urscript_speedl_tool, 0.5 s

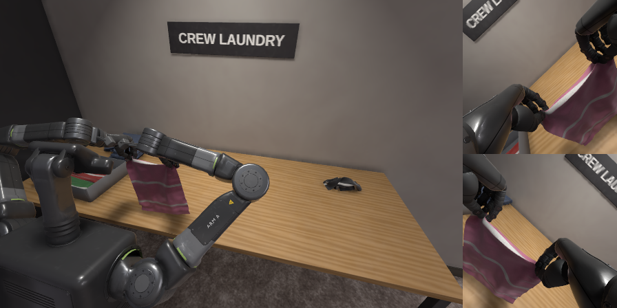R -229 448 685, 2 98 21, 6 -21 98, 0, tips 14 45 122, 17 57 125, 4 57 125, -13 51 122, -28 53 109. L -402 449 734, 8 98 19, -42 21 -88, 0, tips 16 -48 122, 28 -55 125, 3 -55 126, -13 -49 122, -28 -51 109. Base. Camera 733, 1 50 87, 100 -2 0

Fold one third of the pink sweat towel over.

speedl(in_tool([-0.015, 0.069, 0.077, 0.03, 0.01, 0.00]), a=5) # right
rq_move(255) # right
set_thumb([0.000, 0.000, 0.000]) # right
set_index([0.000, 0.000, 0.000]) # right
set_middle([0.000, 0.000, 0.000]) # right
set_ring([0.000, 0.000, 0.000]) # right
set_little([0.000, 0.000, 0.000]) # right
speedl(in_tool([-0.017, -0.068, 0.078, -0.04, 0.01, 0.00]), a=5) # left
rq_move(255) # left
set_thumb([0.000, 0.000, 0.000]) # left
set_index([0.000, 0.000, 0.000]) # left
set_middle([0.000, 0.000, 0.000]) # left
set_ring([0.000, 0.000, 0.000]) # left
set_little([0.000, 0.000, 0.000]) # left
set_base([0.000, 0.000, 0.000])
